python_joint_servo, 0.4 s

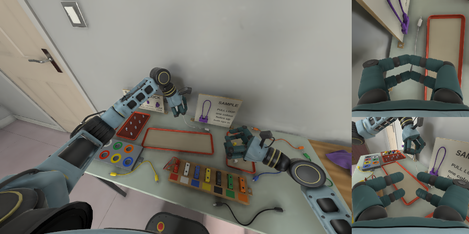R joints -11 43 -1 132 94 -43 44, 431 -105 141, 48 86 -18, 87 -48 0, 21, tips 19 -18 109, 19 19 109, -19 18 109, -19 -18 109. L joints 61 25 -46 81 73 -90 48, 573 78 103, 13 -45 -88, -99 -13 -8, 0, tips 19 3 109, 19 -6 111, -19 -5 110, -19 6 110. Torso joints 591. Base. Camera 130 18 514, 69 16 -71, 22 -97 0
right.servo_j([-0.189, 0.745, -0.015, 2.307, 1.634, -0.752, 0.765])
right.gripper.move(0.021)
right.move_thumb(0.019, -0.018, 0.109)
right.move_index(0.019, 0.019, 0.109)
right.move_middle(-0.019, 0.018, 0.109)
right.move_ring(-0.019, -0.018, 0.109)
left.servo_j([1.068, 0.445, -0.797, 1.417, 1.266, -1.564, 0.832])
left.gripper.move(0.000)
left.move_thumb(0.019, 0.003, 0.109)
left.move_index(0.019, -0.006, 0.111)
left.move_middle(-0.019, -0.005, 0.110)
left.move_ring(-0.019, 0.006, 0.110)
torso.move(0.591)
base.move(0.000, 0.000, 0.000)

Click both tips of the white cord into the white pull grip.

left.servo_j([1.070, 0.319, -0.790, 1.616, 1.088, -1.459, 1.341])
left.move_thumb(0.019, -0.011, 0.096)
left.move_index(0.019, 0.016, 0.089)
left.move_middle(-0.019, 0.015, 0.090)
left.move_ring(-0.019, -0.014, 0.090)
